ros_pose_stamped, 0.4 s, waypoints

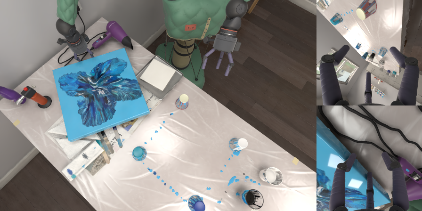R 299 -653 49, -7 -2 -100, -96 -28 8, 70. L 548 -19 231, 66 -24 -71, -56 47 -68, 100. Camera 926 -312 926, -33 4 -94, 9 100 1
right_pose: {position: {x: 0.2988, y: -0.6530, z: 0.0486}, orientation: {x: 0.800, y: -0.599, z: -0.025, w: 0.029}}
right_gripper: {position: 0.0698}
left_pose: {position: {x: 0.5477, y: -0.0191, z: 0.2310}, orientation: {x: -0.429, y: 0.819, z: -0.280, w: 0.259}}
left_gripper: {position: 0.1001}

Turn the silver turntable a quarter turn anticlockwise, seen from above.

right_pose: {position: {x: 0.3186, y: -0.6830, z: 0.0487}, orientation: {x: 0.842, y: -0.538, z: -0.017, w: 0.033}}
right_gripper: {position: 0.0700}
left_pose: {position: {x: 0.5472, y: -0.0192, z: 0.2304}, orientation: {x: -0.430, y: 0.818, z: -0.280, w: 0.259}}
